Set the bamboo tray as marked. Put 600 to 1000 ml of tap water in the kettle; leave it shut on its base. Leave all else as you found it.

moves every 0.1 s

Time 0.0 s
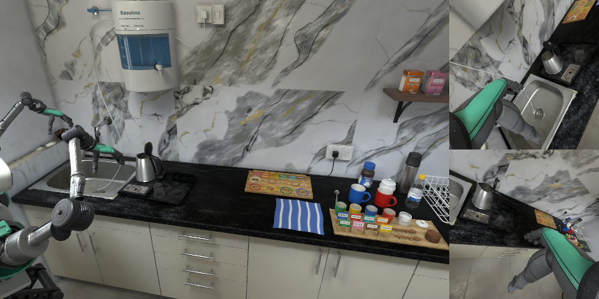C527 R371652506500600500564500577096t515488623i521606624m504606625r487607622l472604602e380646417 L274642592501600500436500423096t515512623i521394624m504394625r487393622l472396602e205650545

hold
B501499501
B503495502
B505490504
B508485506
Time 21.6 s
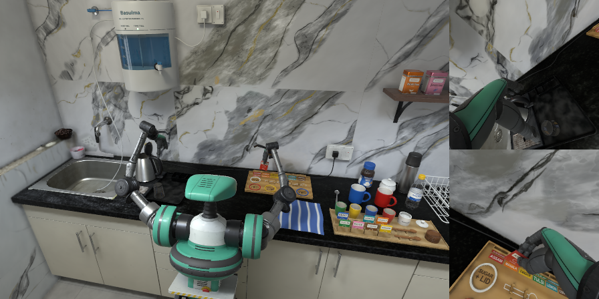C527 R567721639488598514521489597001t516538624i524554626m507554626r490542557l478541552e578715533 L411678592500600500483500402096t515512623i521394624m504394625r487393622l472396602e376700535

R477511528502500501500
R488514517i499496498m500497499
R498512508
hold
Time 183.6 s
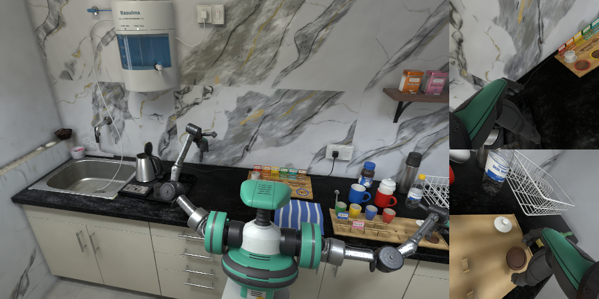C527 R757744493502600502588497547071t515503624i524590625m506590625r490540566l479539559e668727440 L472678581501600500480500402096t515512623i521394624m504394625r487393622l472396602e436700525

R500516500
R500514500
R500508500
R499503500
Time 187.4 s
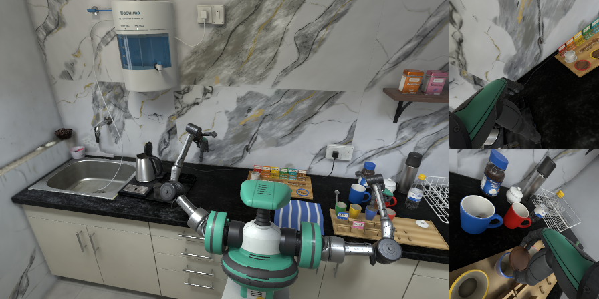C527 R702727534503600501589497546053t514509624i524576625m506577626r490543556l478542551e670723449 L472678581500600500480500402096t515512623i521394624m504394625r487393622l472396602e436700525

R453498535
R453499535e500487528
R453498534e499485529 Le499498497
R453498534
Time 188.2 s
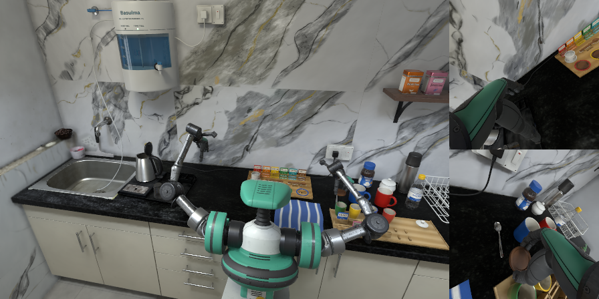C527 R665726562502600501589497546053t514509624i524576625m506577626r490543556l478542551e667713475 L472678581501600500480500402096t515512623i521394624m504394625r487393622l472396602e436700525

R453498534e484484539
R453498534 Le501502503
R453499534500499500500
R454500534
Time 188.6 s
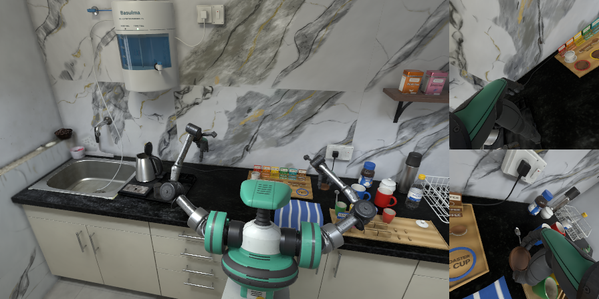C527 R646726576503600501588497547053t514509624i524576625m506577626r490543556l478542551e660707492 L472678581501600500480500402096t515512623i521394624m504394625r487393622l472396602e436700525

R454501535
R456508532e472495536
R461519528t501513499i500494499e476499528
R470529521e483506521
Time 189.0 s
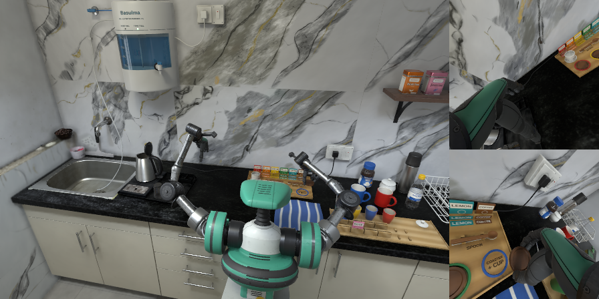C527 R629729589503600501588497547053t514509624i524576625m506577626r490543556l478542551e649705506 L472678581501600500480500402096t515512623i521394624m504394625r487393622l472396602e436700525

R481535513e492512513
R491535506e499513506
R497529502
R500519500
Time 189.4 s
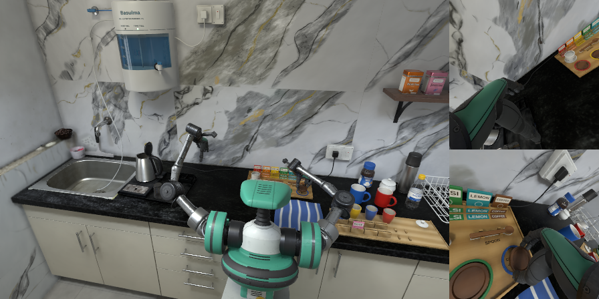C527 R623742593503600501588497547053t514509624i524576625m506577626r490543556l478542551e647709510 L472678581501600500480500402096t515512623i521394624m504394625r487393622l472396602e436700525

R500508500
hold
hold
R501502501
R502505502
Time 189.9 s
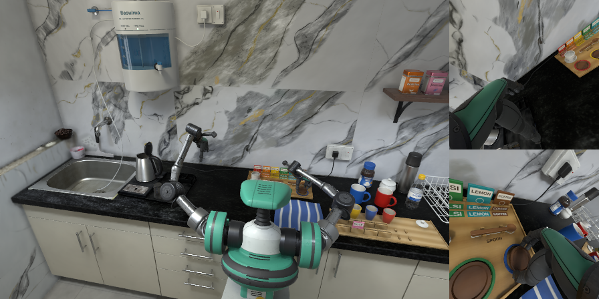C527 R623745593502600501588497547053t514509624i524576625m506577626r490543556l478542551e647711510 L472678581501600500480500402096t515512623i521394624m504394625r487393622l472396602e436700525

R501507502
R501505501
R500503500
hold
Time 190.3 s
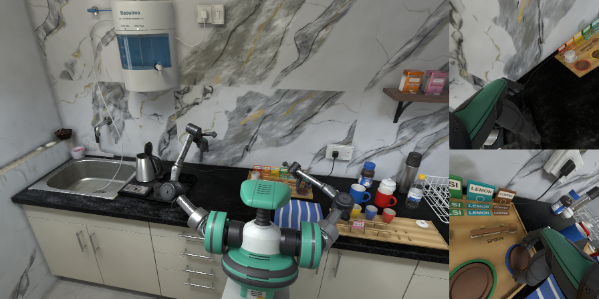C527 R624747594502600501588497547053t514509624i524576625m506577626r490543556l478542551e648712510 L472678581501600500480500402096t515512623i521394624m504394625r487393622l472396602e436700525

hold
hold
Rt501506500i499497500m500496499
R500499500t500499500i500499500m500499500
Ri500501500m500501500
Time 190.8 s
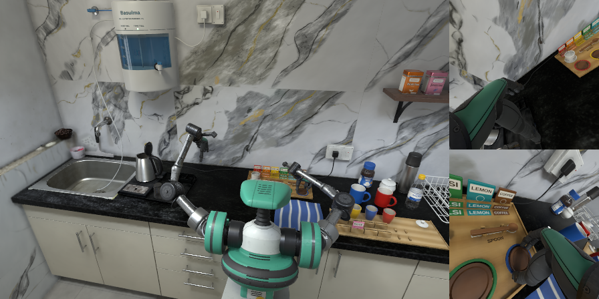C527 R624747594502600501588497547055t514507624i524576625m506577626r490543556l478542551e648712510 L472678581501600500480500402096t515512623i521394624m504394625r487393622l472396602e436700525

Rt500499500i500502500m500502500
Rt500499500i500503500m500503500
Rt500498500i500503500m500503500
Rt500494500i500510500m500510500r500499504l500498503
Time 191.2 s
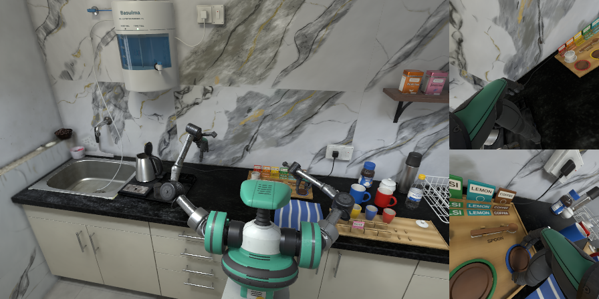C527 R624747594502600501588497547060t514505624i524580625m506581626r490543556l478542551e648712510 L472678581501600500480500402096t515512623i521394624m504394625r487393622l472396602e436700525

Rt500497500l500499503
Rt501500500r500498507l501498505
Rt501502500l501500503
R500494500r500501503l500500503
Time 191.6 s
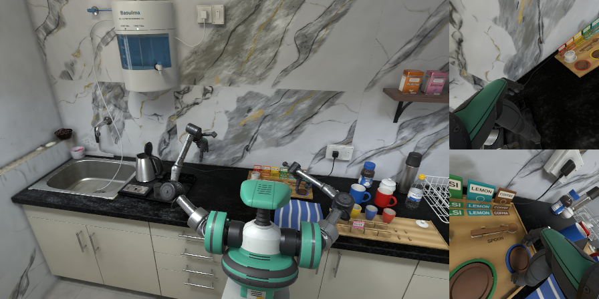C527 R624747594502600501588497547070t515504624i524588625m506589626r490541563l478540556e648712510 L472678581501600500480500402096t515512623i521394624m504394625r487393622l472396602e436700525

R500485500t500501500r500500502l500500502
R502473498t500501500r500500502
R507465494500499500500l500500501
R517465487500496500500r500499501l500500501e511487484
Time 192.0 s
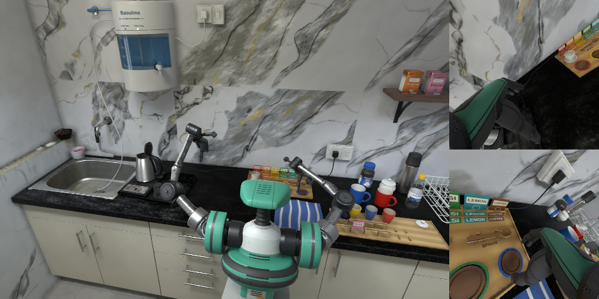C527 R625736592502600501588497548069t515504624i524588625m506589626r490541565l478540558e647709509 L472678581501600500480500402096t515512623i521394624m504394625r487393622l472396602e436700525

R530472478500492500500e523490471
R541481471500489500500
R547489467500488500500l501499501
R548494466499488500500
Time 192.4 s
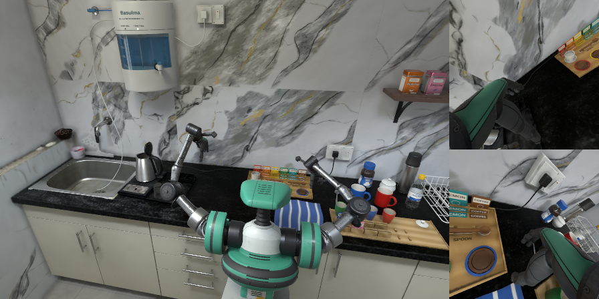C527 R641730581502600502580497560069t515504624i524588625m506589626r490540566l479539559e658708495 L472678581501600500480500402096t515512623i521394624m504394625r487393622l472396602e436700525

R548497466499488500500
R548497466499487501500
R548497465500487501500
R548496465500488500500
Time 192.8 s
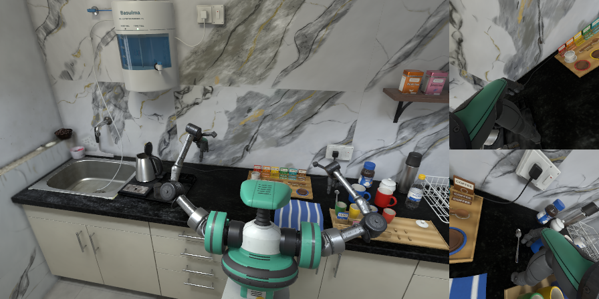C527 R660728567501600502568498574069t515504624i524588625m506589626r490540566l479539559e667714476 L472678581501600500480500402096t515512623i521394624m504394625r487393622l472396602e436700525

R548496466500488500500
R548496466499488500500
R548496466499488500500
R548496465500488500500
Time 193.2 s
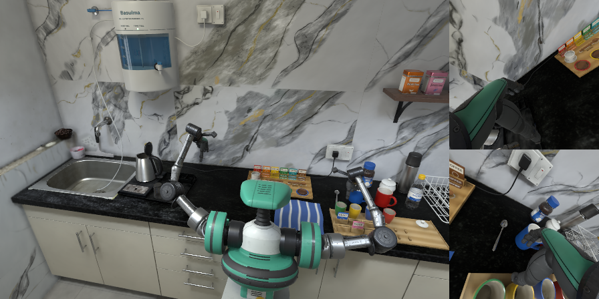C527 R679727554501600501555499584069t515504624i524588625m506589626r490540566l479539559e670719459 L472678581501600500480500402096t515512623i521394624m504394625r487393622l472396602e436700525

R548496465500487500500
R548496466500487500500
R547497466499487500500
R547497466499488500500
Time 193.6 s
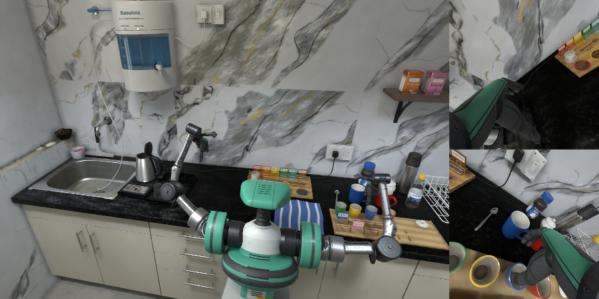C527 R698726540500600501539499592069t515505624i524588625m506589626r490540566l479539559e670722449 L472678581501600500480500402096t515512623i521394624m504394625r487393622l472396602e436700525

R548497466499488500500
R546497467500488500500
R542499470500489500500
R531504477500492499500
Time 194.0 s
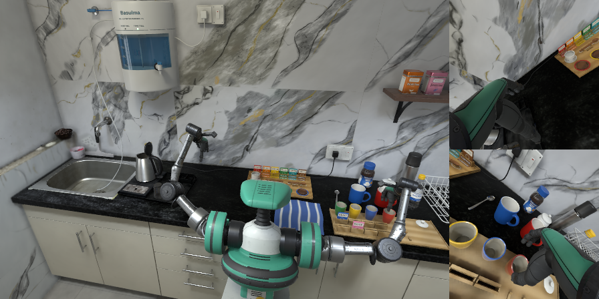C527 R716725527499600501524499597069t515504624i524588625m506589626r490540566l479539559e669722448 L472678581501600500480500402096t515512623i521394624m504394625r487393622l472396602e436700525

R518511487500495499500
R507512495
hold
hold
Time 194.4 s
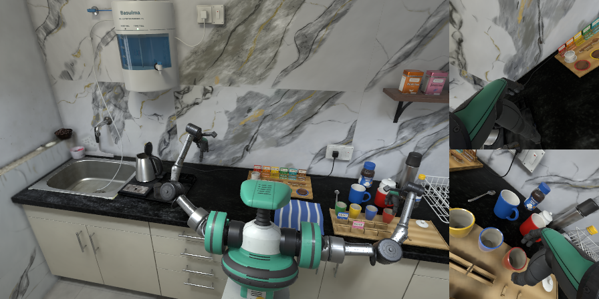C527 R719729525500600501521499598069t515505624i524588625m506589626r490540566l479539559e669723447 L472678581501600500480500402096t515512623i521394624m504394625r487393622l472396602e436700525

hold
R500500499
R500501499
R500506500
R500511501
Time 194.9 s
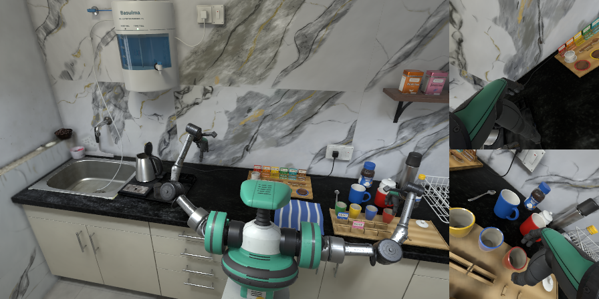C527 R719730525500600501521499598069t515505624i524588625m506589626r490540566l479539559e669723446 L472678581501600500480500402096t515512623i521394624m504394625r487393622l472396602e436700525

R500515501
R500516500
R500515499
R500513499
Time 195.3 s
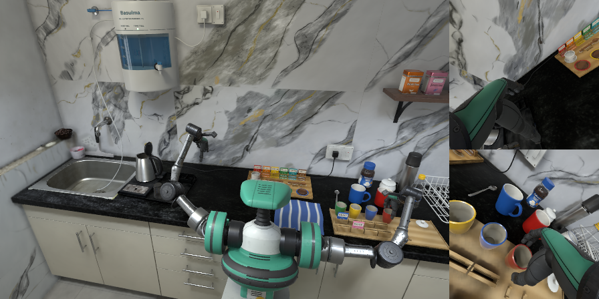C527 R719736525500600501521499598069t515505624i524588625m506589626r490540566l479539559e669724443 L472678581501600500480500402096t515512623i521394624m504394625r487393622l472396602e436700525

R499508500
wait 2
R500499500
hold
Rt500506500i500495500m500495500
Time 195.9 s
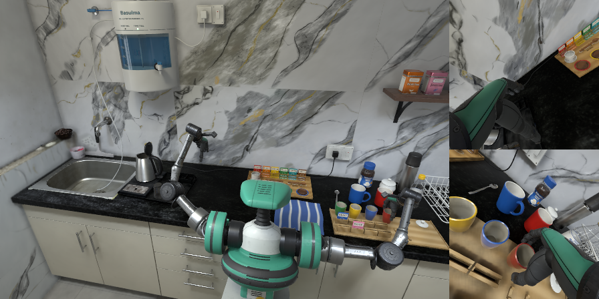C527 R719738525500600501521499598068t515505624i524588625m506589626r490540566l479539559e668725442 L472678581501600500480500402096t515512623i521394624m504394625r487393622l472396602e436700525

hold
Rt500505500i500495500m500495500
Rt500505500i500495500m500495500
Ri500495500m500495500
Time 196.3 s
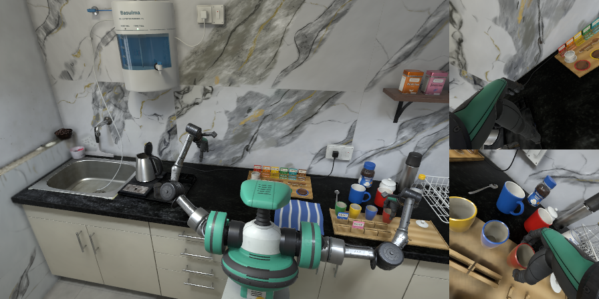C527 R719738525500600501521499598054t515512624i524581625m506582626r490540566l479539559e668725442 L472678581501600500480500402096t515512623i521394624m504394625r487393622l472396602e436700525

Rt500504500i500495500m500495500
Rt500504500i500495500m500494500
Rt500504500i500495500m500494499
Rt500499500i500498500m500499499
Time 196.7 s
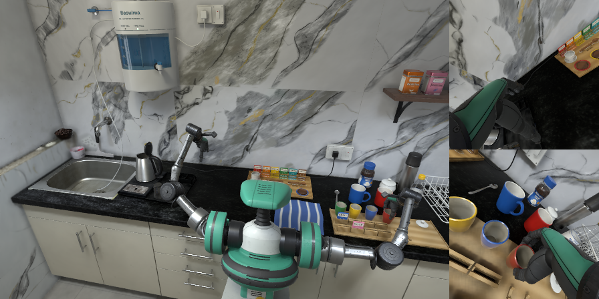C527 R719738526500600501521499598047t515514624i524576625m506577626r490540566l479539559e668725442 L472678581501600500480500402096t515512623i521394624m504394625r487393622l472396602e436700525

Rt500504500i499499500m500498499
Rt500510499i499498499m500497499r500501498l500500498
Rt501513498i499496499m500495499r500500497
R500494500r500500497l501500497
R500485500t500511499i500494500m500493499r500500497
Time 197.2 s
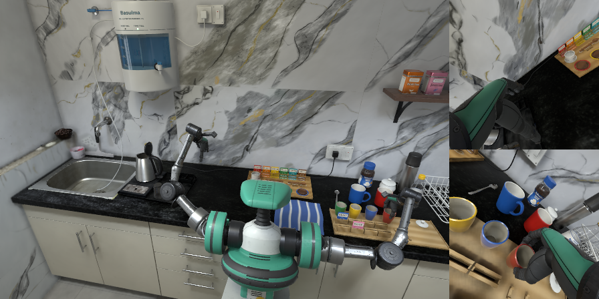C527 R719737526500600501521499598046t515516624i524576625m506578625r490540563l479539557e668725442 L472678581501600500480500402096t515512623i521394624m504394625r487393622l472396602e436700525

R500474500r500500497l501501498
R499466500r500500497l500500498
R497462501
R493461503t501512499i499495499r500501497l500500498
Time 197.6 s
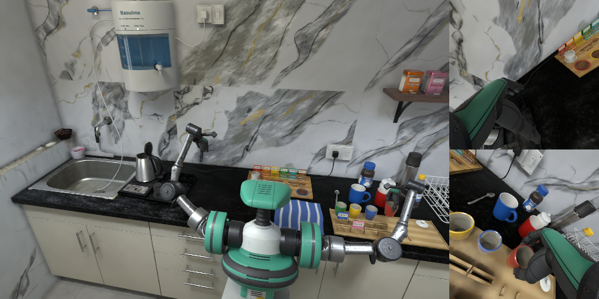C527 R719724526500600501521499598046t515515624i524575626m506577625r490540560l479539554e669722448 L472678581501600500480500402096t515512623i521394624m504394625r487393622l472396602e436700525

R487465507499500500500
R478469511
R468477516r499501498l500501498
R457486520
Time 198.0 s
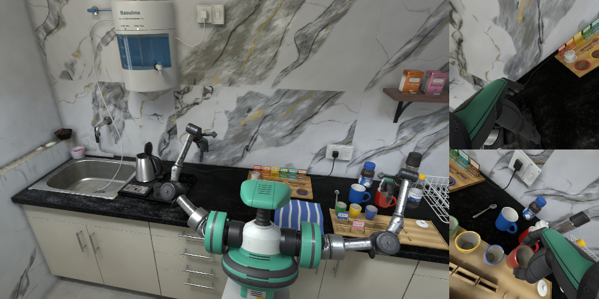C527 R709713531500600500521500598045t515515625i524575625m506577625r490541557l479540552e670719455 L472678581500600500480500402096t515512623i521394624m504394625r487393622l472396602e436700525

R451495523
R448501525t500512498r500501499l500501499
R448503525
R448504525
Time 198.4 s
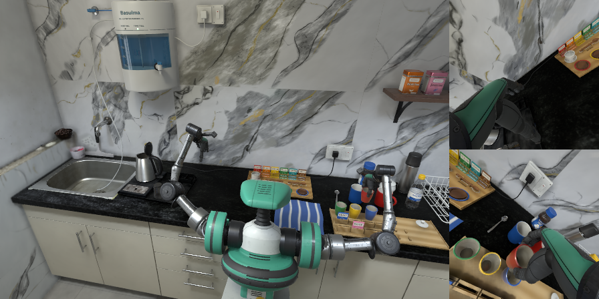C527 R688713541501600500522500598045t515515624i524575625m506577625r490542556l478541551e670720455 L472678581500600500480500402096t515512623i521394624m504394625r487393622l472396602e436700525

R448503525
R448503525e499496511
R448503525e498494514
R448503525e498494517
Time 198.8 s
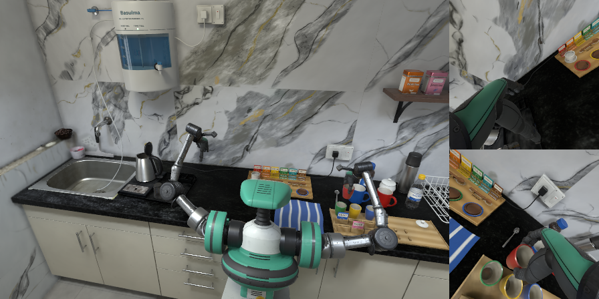C527 R668715551501600500522500598045t515515624i524575625m506577625r490542556l478542551e670718459 L472678581501600500480501402096t515512623i521394624m504394625r487393622l472396602e436700525

R448504525500499501500e497495522
R448503525e497493526
R448503525e495492528
R448502525e494491531
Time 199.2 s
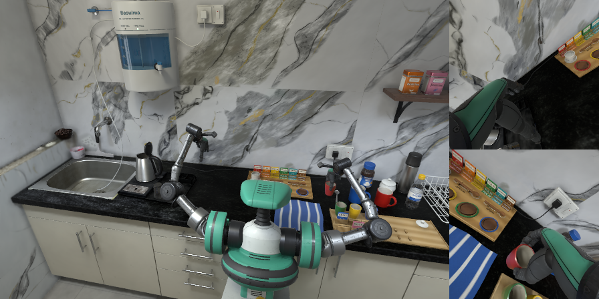C527 R647717561500600500521500598045t515515624i524575625m506577625r490542556l478542551e669715469 L472678581501600500480500402096t515512623i521394624m504394625r487393622l472396602e436700525

R448503524e491491533
R448503525e489490535
R448504525e486490536
R448503525e484490537
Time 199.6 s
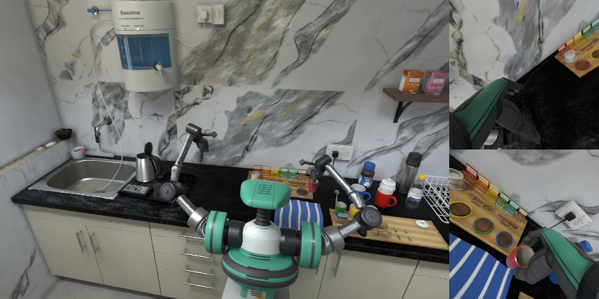C527 R626718571500600500521500598045t515515624i524575625m506577625r490542556l478542551e665711483 L472678581500600500480500402096t515512623i521394624m504394625r487393622l472396602e436700525

R448504525e481490537
R448503525
R448503525
R448503524
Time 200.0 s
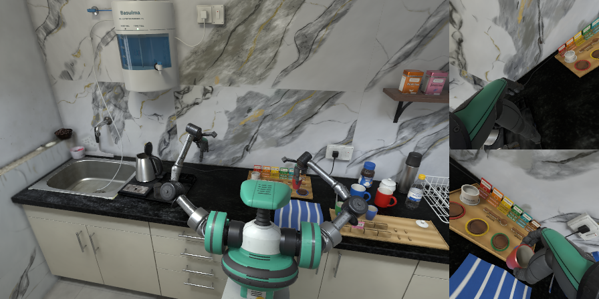C527 R606720581500600500521500598045t515515624i524575625m506577625r490542556l478542551e656708499 L472678581500600500480500402096t515512623i521394624m504394625r487393622l472396602e436700526

R448503524
R448503525e466490532
R448504525e463490530
R448503524e460490528
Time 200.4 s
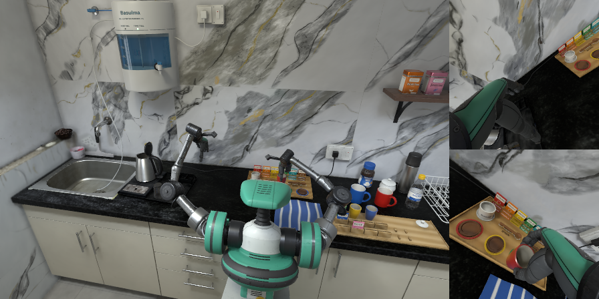C527 R585721591500600500521500598045t515515624i524575625m506577625r490542556l478542551e642704512 L472678581501600500480500402096t515512623i521394624m504394625r487393622l472396602e436700525

R448504524
R448503525
R448504525
R448503525
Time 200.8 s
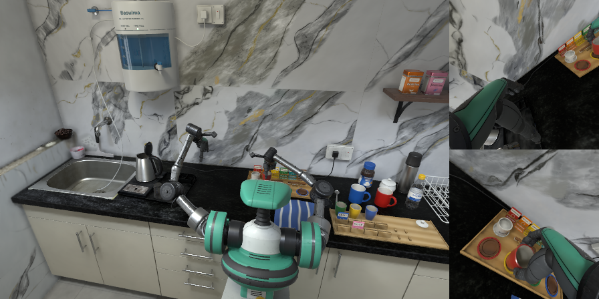C527 R564723601500600499521501598045t515515624i524575625m506577625r490542556l478542551e623702523 L472678581500600500480500402096t515512623i521394624m504394625r487393622l472396602e436700525

R453507522e452499514
R462512518e460501510
R475517512e476505506
R488518506e491507504
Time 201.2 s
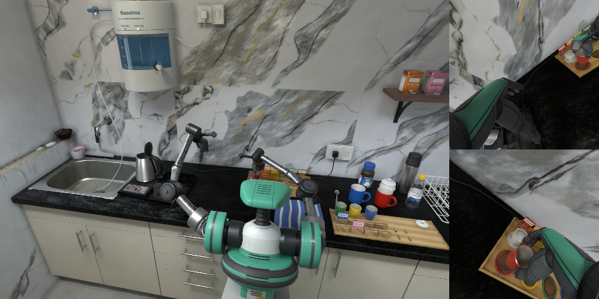C527 R550728608500600500521500598045t515515624i524575625m506577625r490542556l478542551e607702528 L472678581501600500480500402096t515512623i521394624m504394625r487393622l472396602e436700525

R497515502e501507502
R500508500
hold
hold
hold
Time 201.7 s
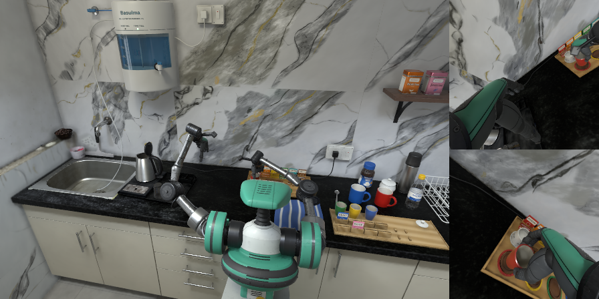C527 R550732608500600500521500598045t515515624i524575625m506577625r490542556l478542551e607704528 L472678581501600500480500402096t515512623i521394624m504394625r487393622l472396602e436700525

R501503500
R501507500499500501500
R501509500
R501507500
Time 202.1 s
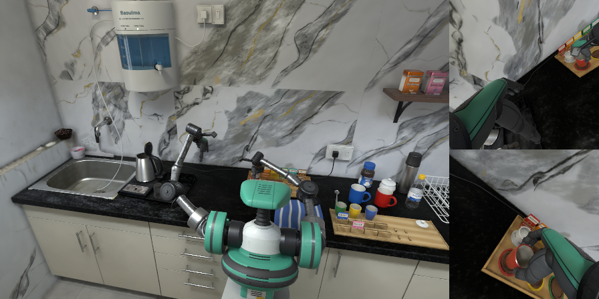C527 R550734608499600499521501598045t515515624i524575625m506577625r490542556l478542551e608706528 L472678581501600500480500402096t515512623i521394624m504394625r487393622l472396602e436700525

R501505499
R500502499
hold
hold
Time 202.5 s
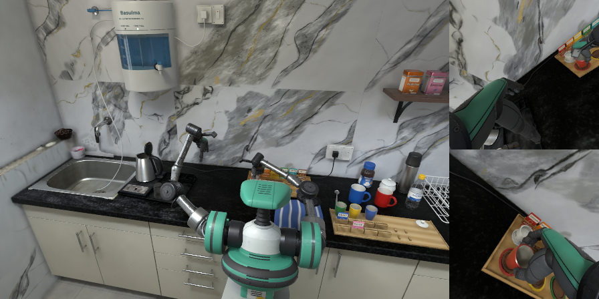C527 R550735608499600499521501598045t515515624i524575625m506577625r490542556l478542551e608706529 L472678581501600500480500402096t515512623i521394624m504394625r487393622l472396602e436700525

Rt500506500i500497500m500497500
Rt499500500i500499500m500499500
Rt500499500i500501500m500501500
Rt500499500i500502500m500502500
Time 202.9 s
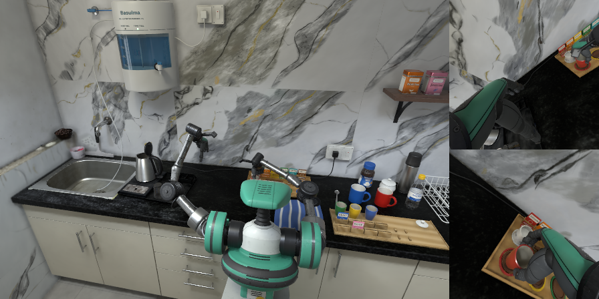C527 R550735608499600499521501598048t515513625i524576626m506578626r490542556l478542551e608706529 L472678581501600500480500402096t515512623i521394624m504394625r487393622l472396602e436700525

Rt500499500i500503500m500502500
Rt500498500i500503500m500503500
Rt500493500i500509500m500508500r500500503l500499503
Rt500491500i500510500m500509500r500499504
